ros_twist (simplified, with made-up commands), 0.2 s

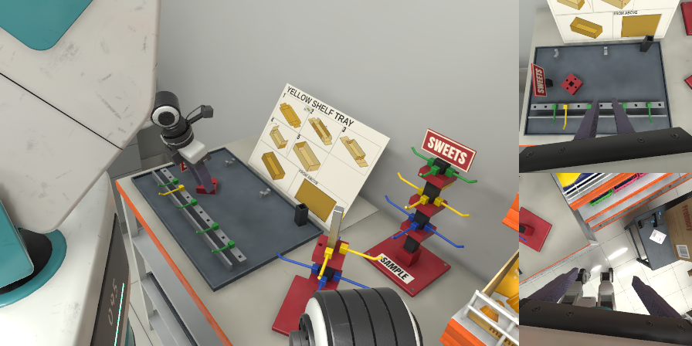R 334 -133 276, 0 0 -100, -17 -98 0, 128. L 259 572 137, 30 19 -94, 54 -84 1, 30. Base. Camera 239 -262 763, 16 80 -58, 99 -17 4

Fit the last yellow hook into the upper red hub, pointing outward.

right_twist: {linear: {x: 0.000, y: 0.000, z: 0.000}, angular: {x: 0.00, y: 0.00, z: 0.00}}
right_gripper: {position: 0.128}
left_twist: {linear: {x: -0.146, y: 0.227, z: -0.087}, angular: {x: 0.01, y: -0.07, z: -0.24}}
left_gripper: {position: 0.030}
cmd_vel: {linear: {x: 0.000, y: 0.000}, angular: {z: 0.00}}
